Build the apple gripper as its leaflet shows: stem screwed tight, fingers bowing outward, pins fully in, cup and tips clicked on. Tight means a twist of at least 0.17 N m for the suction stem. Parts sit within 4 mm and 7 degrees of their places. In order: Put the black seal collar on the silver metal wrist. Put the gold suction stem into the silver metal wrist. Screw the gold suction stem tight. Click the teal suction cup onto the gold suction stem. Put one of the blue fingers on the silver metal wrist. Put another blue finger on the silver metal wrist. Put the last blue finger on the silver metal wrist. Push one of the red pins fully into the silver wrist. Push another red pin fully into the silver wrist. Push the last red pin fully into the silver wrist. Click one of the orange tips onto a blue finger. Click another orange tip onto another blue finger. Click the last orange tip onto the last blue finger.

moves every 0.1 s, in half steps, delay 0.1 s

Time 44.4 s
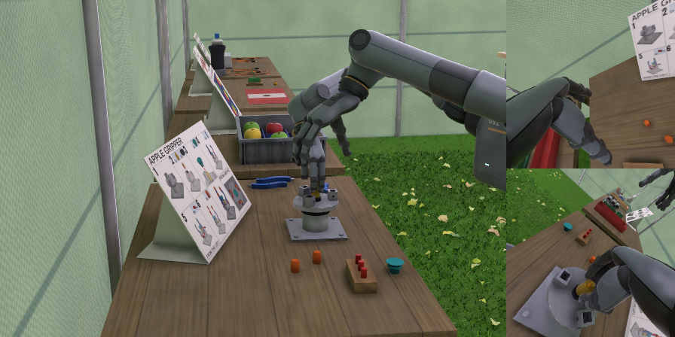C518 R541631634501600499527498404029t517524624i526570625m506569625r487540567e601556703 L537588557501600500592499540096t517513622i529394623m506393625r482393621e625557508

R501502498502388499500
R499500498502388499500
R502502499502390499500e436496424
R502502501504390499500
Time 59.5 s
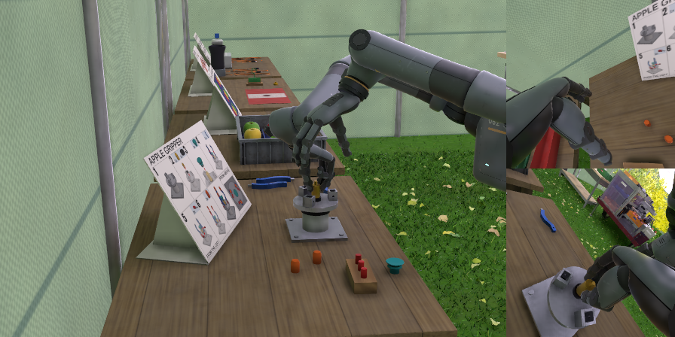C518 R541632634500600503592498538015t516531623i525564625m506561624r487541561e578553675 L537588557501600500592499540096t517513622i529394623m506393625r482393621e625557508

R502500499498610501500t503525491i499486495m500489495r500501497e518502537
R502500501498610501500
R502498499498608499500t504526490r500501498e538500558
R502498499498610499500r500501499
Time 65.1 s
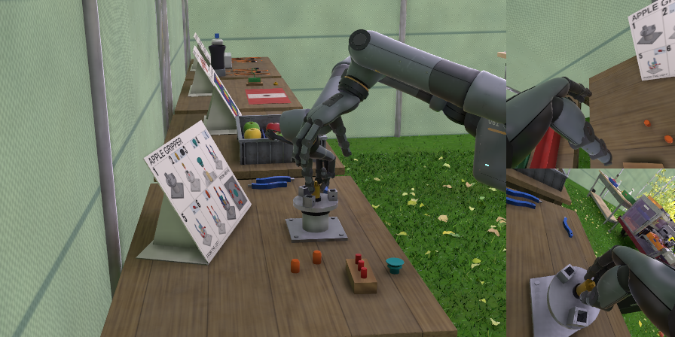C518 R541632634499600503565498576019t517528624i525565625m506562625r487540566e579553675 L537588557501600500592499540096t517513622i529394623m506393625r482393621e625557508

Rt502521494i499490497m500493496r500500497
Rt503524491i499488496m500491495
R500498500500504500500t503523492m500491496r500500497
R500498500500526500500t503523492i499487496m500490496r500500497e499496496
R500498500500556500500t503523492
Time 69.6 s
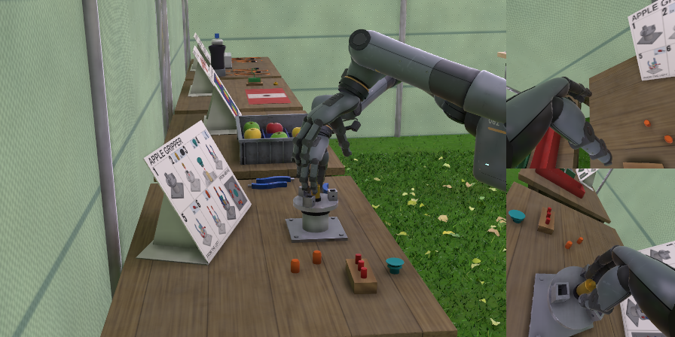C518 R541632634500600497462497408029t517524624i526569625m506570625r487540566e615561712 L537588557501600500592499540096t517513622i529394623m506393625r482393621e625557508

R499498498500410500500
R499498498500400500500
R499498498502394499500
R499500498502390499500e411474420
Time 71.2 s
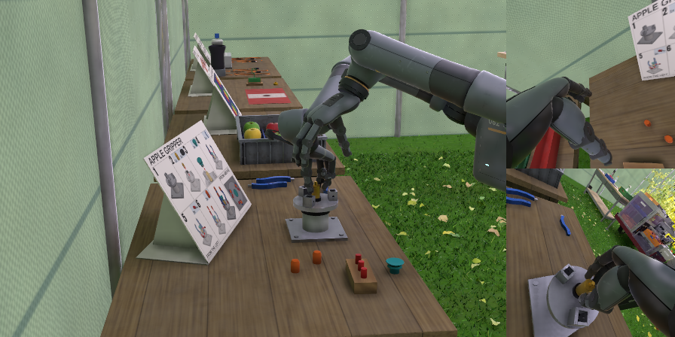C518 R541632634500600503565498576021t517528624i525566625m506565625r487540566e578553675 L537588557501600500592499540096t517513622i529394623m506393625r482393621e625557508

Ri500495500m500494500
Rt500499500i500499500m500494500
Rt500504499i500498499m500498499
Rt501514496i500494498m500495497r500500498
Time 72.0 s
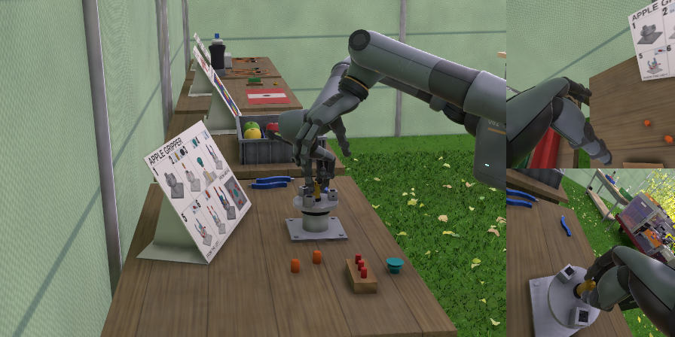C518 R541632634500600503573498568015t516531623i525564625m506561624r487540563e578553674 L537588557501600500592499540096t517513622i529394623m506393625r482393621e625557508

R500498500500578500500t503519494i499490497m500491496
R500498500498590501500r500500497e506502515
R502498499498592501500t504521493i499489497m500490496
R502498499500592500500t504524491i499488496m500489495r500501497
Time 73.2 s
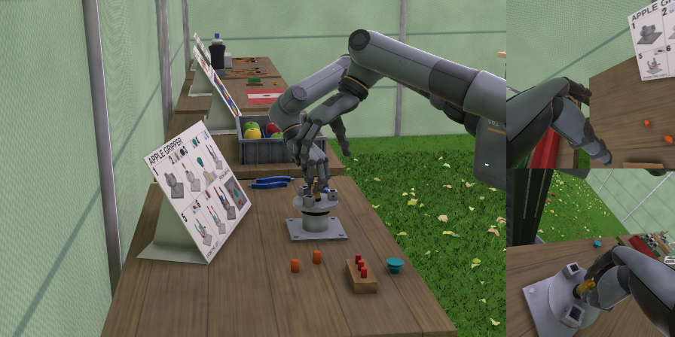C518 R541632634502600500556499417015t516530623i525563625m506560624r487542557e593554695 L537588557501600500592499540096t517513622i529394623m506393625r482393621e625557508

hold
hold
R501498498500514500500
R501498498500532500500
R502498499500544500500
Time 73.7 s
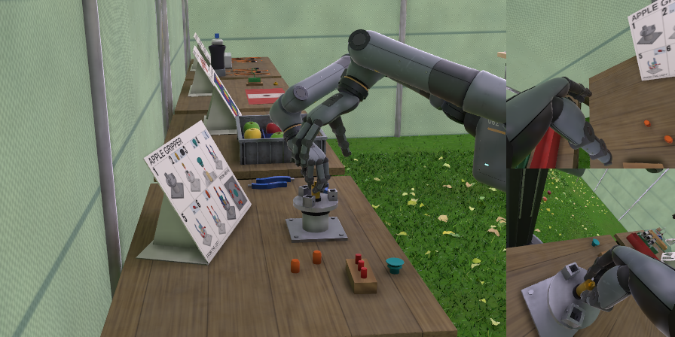C518 R541632634503600500549498413015t516530623i525563625m506560624r487542557e595554698 L537588557501600500592499540096t517513622i529394623m506393625r482393621e625557508

R502498499500550500500
R502498499501554502500
R502498499501556502500
R502498499500556500500
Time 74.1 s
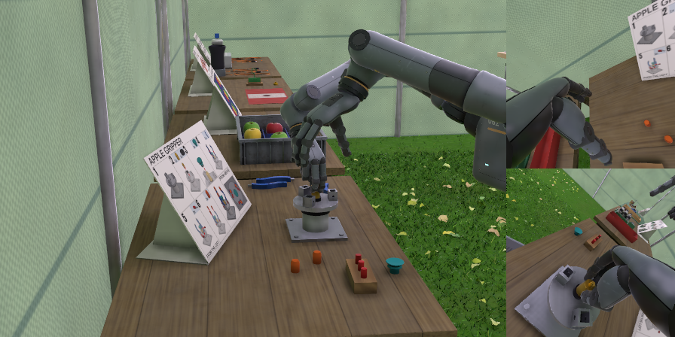C518 R541632634502600499513499401015t516531623i525563625m506560624r487542557e604557705 L537588557501600500592499540096t517513622i529394623m506393625r482393621e625557508

R502498499500556500500t504523492i499489496m500492496r500501499
R501498498501556502500t505524491i499488496m500491496
R499498498501556502500t506526491m500490496
R499498498498550501500
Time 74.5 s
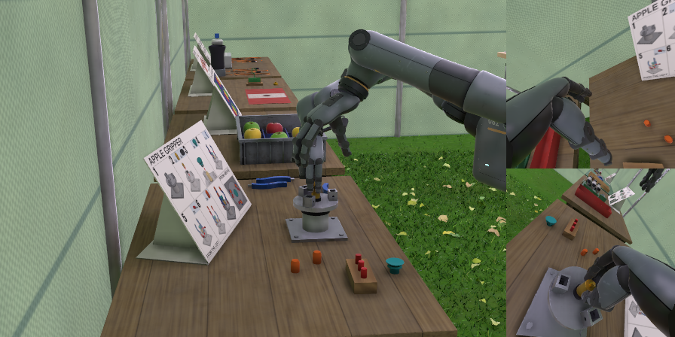C518 R541632634501600498472498404015t514531623i525563624m506561624r486543556e614561711 L537588557501600500592499540096t517513622i529394623m506393625r482393621e625557508

R499498498498540501500
R499498498501524502500
Rt509526490m500489495
hold
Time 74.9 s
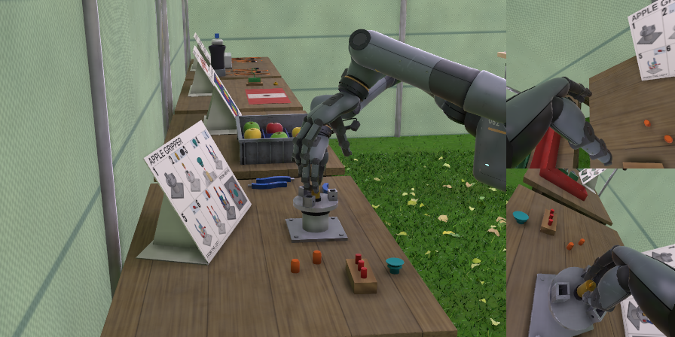C518 R542632633500600496451497413015t512530623i525562624m506561625r486543556e618562713 L537588557501600500592499540096t517513622i529394623m506393625r482393621e625557508

R498498501500500500500
Rt511526490
hold
hold
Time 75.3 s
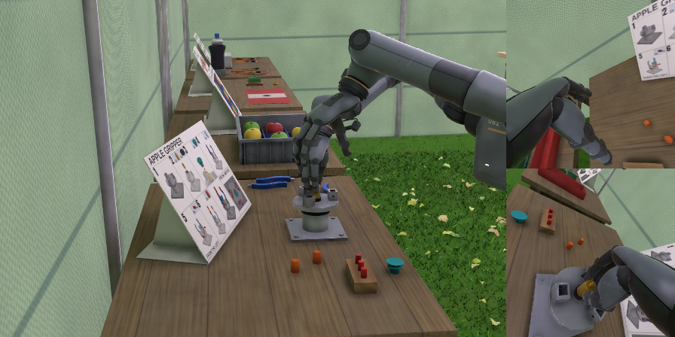C518 R542632633500600496451497413015t513531623i525562624m506561625r486543556e618562713 L537588557501600500592499540096t517513622i529394623m506393625r482393621e625557508

R498498499
Rt508520494i499491497m500491496
Rt503507498i500497499m500497499
Rt499500500i500501500m500501500
Rt500499500i500501500m500502500
Rt500499500i500502500m500503500
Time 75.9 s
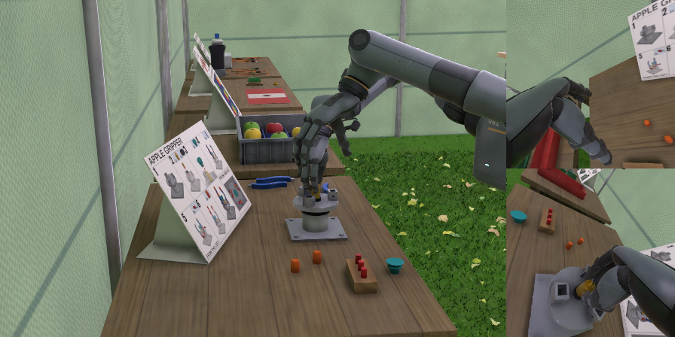C518 R541632633500600496451497413017t514529623i525563625m506561625r486543556e618562713 L537588557501600500592499540096t517513622i529394623m506393625r482393621e625557508

Rt500499500i500502500m500503500
Rt501496499i501505500m500507500r500499502
Rt503495500r500499505
Rt503497500r500499505
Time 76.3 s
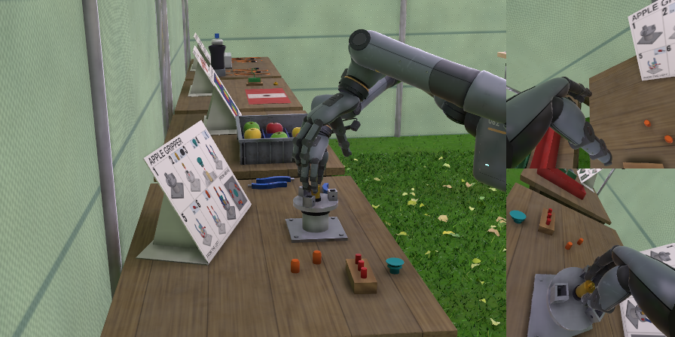C518 R541632633500600496451497413025t514525623i525567625m506567625r486543557e618562713 L537588557501600500592499540096t517513622i529394623m506393625r482393621e625557508

Rr500499505
Rt501501500r500499505
R501490502r500499505
R502478501e507510504
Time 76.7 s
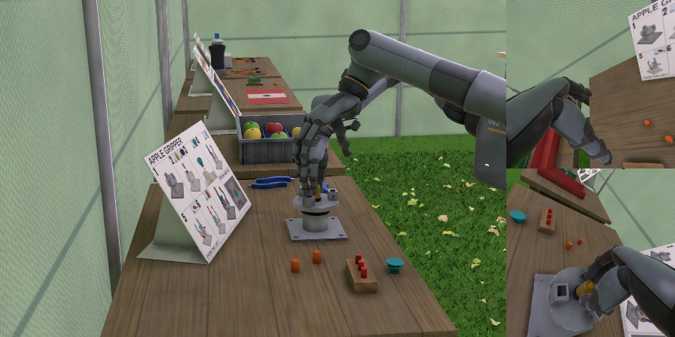C518 R541632633500600497451497413029t516523623i526569625m506570625r487541564e618562713 L537588557501600500592499540096t517513622i529394623m506393625r482393621e625557508

R502464501r500499502
R502456499
R501462502
R501472502
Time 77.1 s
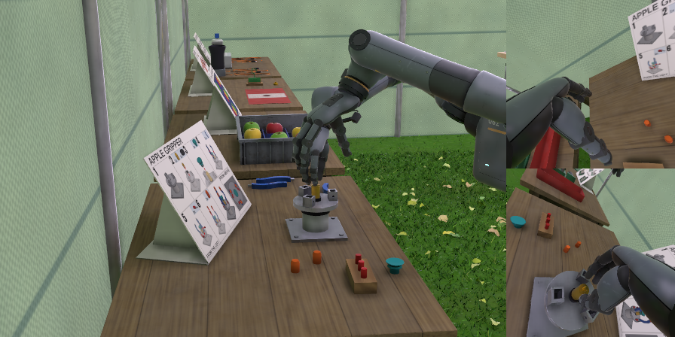C518 R541624633499600497451497413029t516524623i526569625m506570625r487540567e620563714 L537588557501600500592499540096t517513622i529394623m506393625r482393621e625557508

R500486500
R500494500
hold
hold
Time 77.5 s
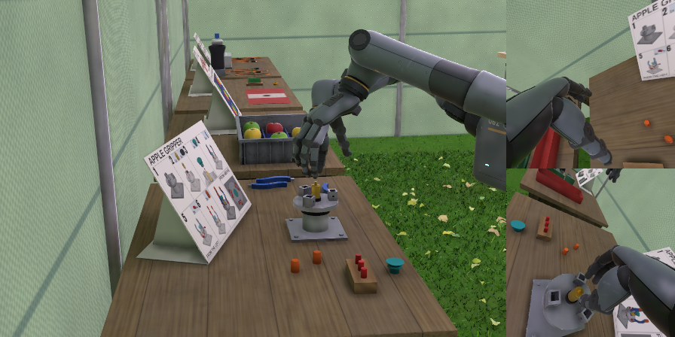C518 R541621634500600497451497413029t516524623i526569625m506570625r487540567e620563714 L537588557501600500592499540096t517513622i529394623m506393625r482393621e625557508

R505492495500498500500t501497500i500503500m500503500
R507482488500496500500t501491500i501509500m500508500
R514464476500490500500t500486500i501514500m500514500
R523450463500484500500t500486500i501513500m500513500
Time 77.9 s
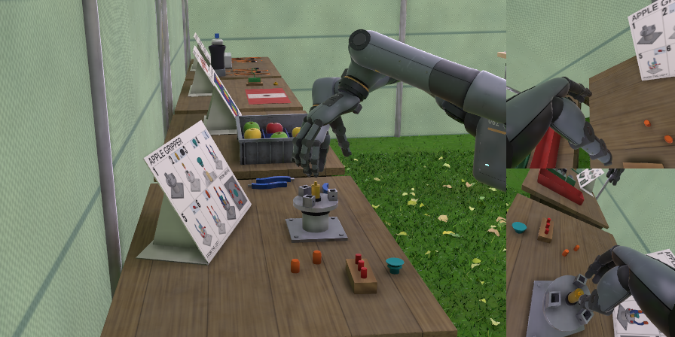C518 R542618632500600497453497412039t517519623i526575625m506575625r487540567e620563714 L537588557501600500592499540096t517513622i529394623m506393625r482393621e625557508

R535434445500474500500t500491500
R544428432502462499500m500504500
R551438418502452499500
R558454408500446500500i500501500
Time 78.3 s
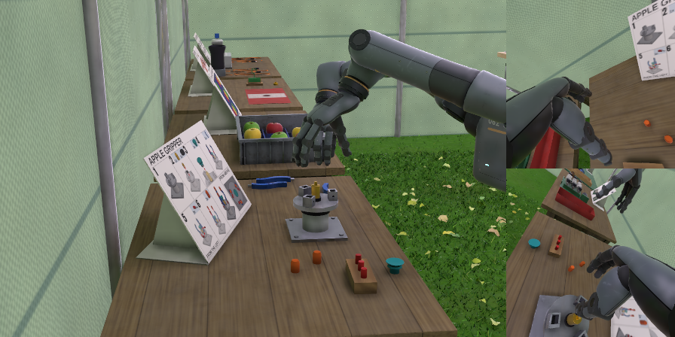C518 R550605620500600498474498404061t517508623i527585625m506586625r487540567e613558710 L537588557501600500592499540096t517513622i529394623m506393625r482393621e625557508

R563482401500444500500
R562506399502442499500e437446440
R561532401502444499500
R558550406500448500500
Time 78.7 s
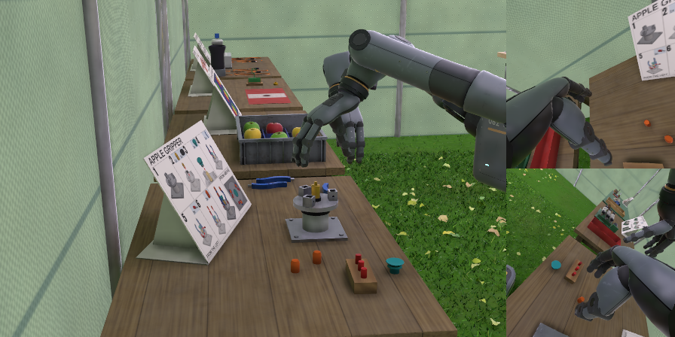C518 R563602600500600500515500401062t517507623i527586625m506586625r487540567e600548698 L537588557501600500592499540096t517513622i529394623m506393625r482393621e625557508

R556570413500452500500
R549580421498456501500
R546590430498460501500e438496413
R541598435498464501500
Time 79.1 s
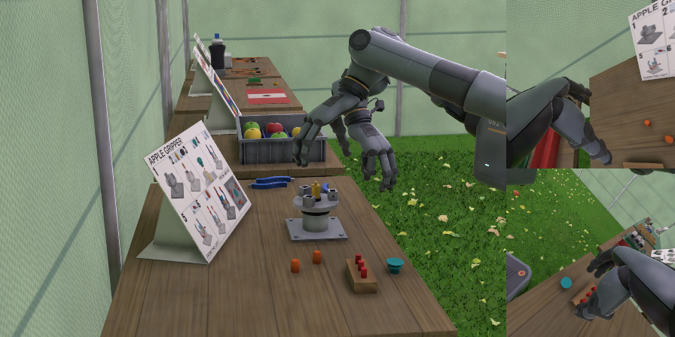C518 R575617582500600501548501412062t517507623i527586625m506586625r487540567e586544680 L537588557501600500592499540096t517513622i529394623m506393625r482393621e625557508

R533602446498468501500
R528606457498472501500
R518596473498480501500e464536441
R509578487498488501500
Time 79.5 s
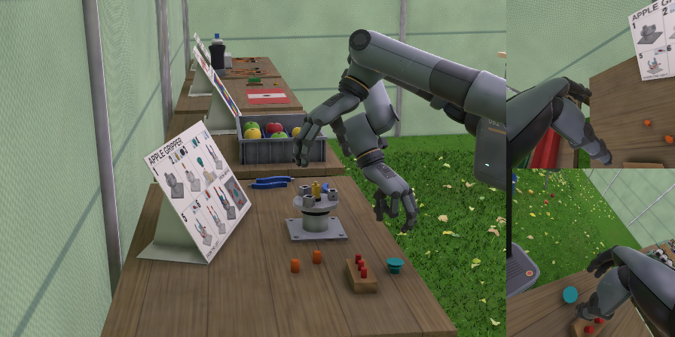C518 R582639572500600501566500425062t517507623i527586625m506586625r487540567e575551664 L537588557501600500592499540096t517513622i529394623m506393625r482393621e625557508

R503554497
R500534500501498502500t500502500i500498500m500498500
R500516500t500505500
Rt500502500
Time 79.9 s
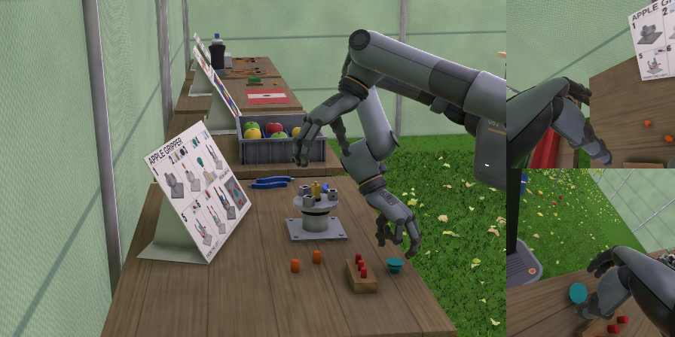C518 R583649571499600501569501428060t517508623i527585625m506585625r487540567e573555661 L537588557501600500592499540096t517513622i529394623m506393625r482393621e625557508

hold
hold
R501504502
R499510502
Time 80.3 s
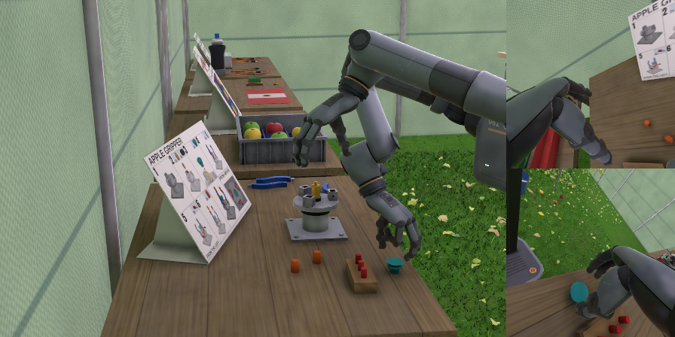C518 R583649571499600500569501428058t517510623i527584625m506584625r487540567e573555661 L537588557501600500592499540096t517513622i529394623m506393625r482393621e625557508

R499520502
R498526501
R500530500
R500528500e494510491
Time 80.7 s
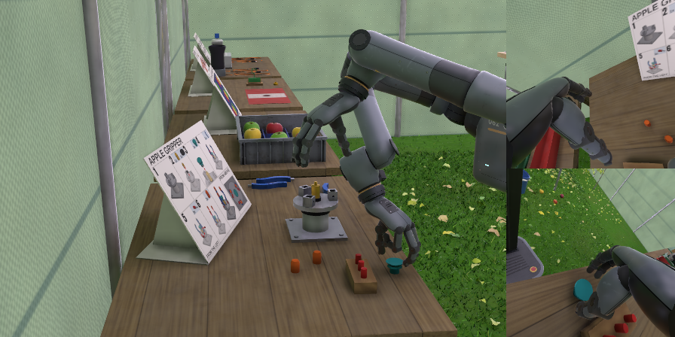C518 R582654571499600500569501428058t517510623i527584625m506584625r487540567e572558660 L537588557501600500592499540096t517513622i529394623m506393625r482393621e625557508

R500522500e496506493
R500514500e498502494
R500506500498500499500
R500500500t500503500i500497500m500497500
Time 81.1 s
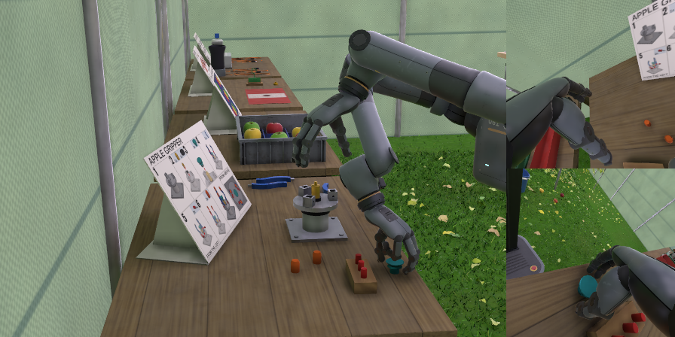C518 R582658571500600500569500428058t517510623i527584625m506584625r487540567e571559659 L537588557501600500592499540096t517513622i529394623m506393625r482393621e625557508

R500500500500500500500t500505500i500495500m500495500
Rm500495500
Rt500504500i500495500m500495500
Rt500504500i500495500m500495500
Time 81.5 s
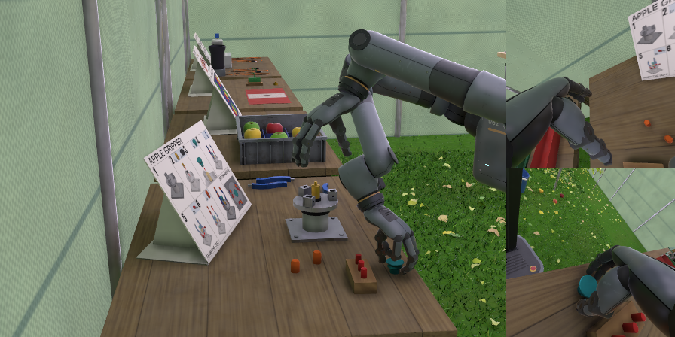C518 R582658571500600500569500428048t517515623i526579625m506579625r487540567e571559659 L537588557501600500592499540096t517513622i529394623m506393625r482393621e625557508

Rt500504500i500495500m500495500
Rt500504500i500495500m500495500
Rt500504500i500495500m500495500
Rt500504500i500495500m500495500
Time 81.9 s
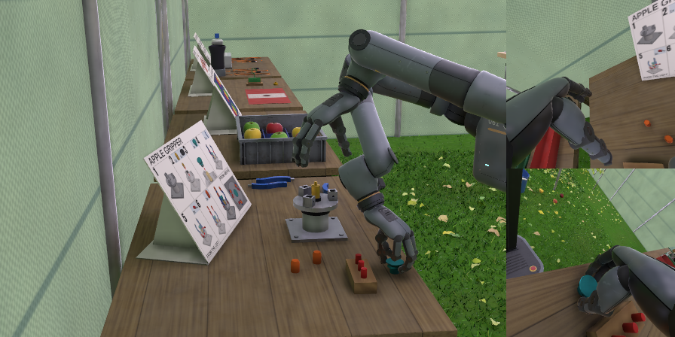C518 R582658571500600500569500428037t517519623i526573625m506573625r487540567e571559659 L537588557501600500592499540096t517513622i529394623m506393625r482393621e625557508

Rt500504500i500495500m500495500
Rt500499500i500499500m500495500
Rm500494500
Rt500504499i500497499m500499499
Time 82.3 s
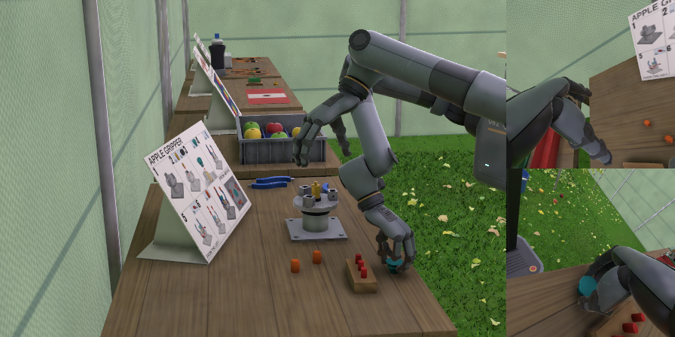C518 R582658571500600500569500428034t517519624i526571625m506567625r487540567e571559659 L537588557501600500592499540096t517513622i529394623m506393625r482393621e625557508

Rt501512498i500494499m500498498r500500498
Rr500500497
R501496502t501511498m500496499
R502490501i500494499r500500497
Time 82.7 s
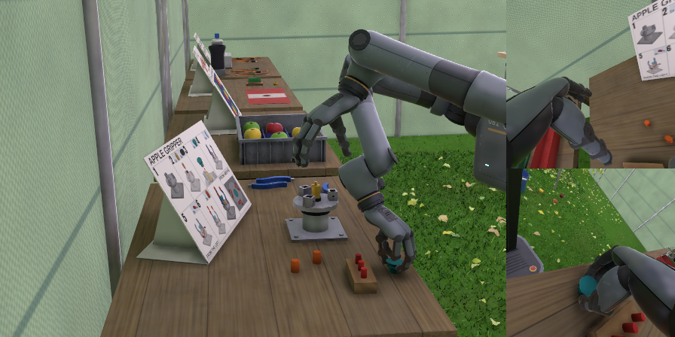C518 R582658571500600500569500428030t517523623i526570625m506568624r487540564e571559659 L537588557501600500592499540096t517513622i529394623m506393625r482393621e625557508

R502480499t500510499i499493499m500495499r500500497
R500472500t500511498m500495498r500500497
R500468500i499493498m500494498r500500497
R500470500t501512498i499492498r500500497
